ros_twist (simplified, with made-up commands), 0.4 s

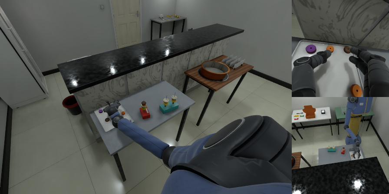R 983 -336 78, 79 -27 -55, -16 -96 23, 55, tips 0 -39 176, 15 38 178, -15 39 178. Base. Head -38 42. Camera 122 -58 956, 58 -46 -67, -62 -78 0

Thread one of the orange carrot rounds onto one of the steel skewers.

twist: {linear: {x: 0.141, y: 0.054, z: -0.027}, angular: {x: 0.04, y: 0.09, z: 0.19}}
gripper: {position: 0.055}
thumb: {thumb_x: 0.000, thumb_y: 0.000, thumb_z: 0.000}
index: {index_x: 0.000, index_y: 0.000, index_z: 0.000}
middle: {middle_x: 0.000, middle_y: 0.000, middle_z: 0.000}
cmd_vel: {linear: {x: 0.000, y: 0.000}, angular: {z: 0.000}}
head: {pan: 0.00, tilt: 0.00}
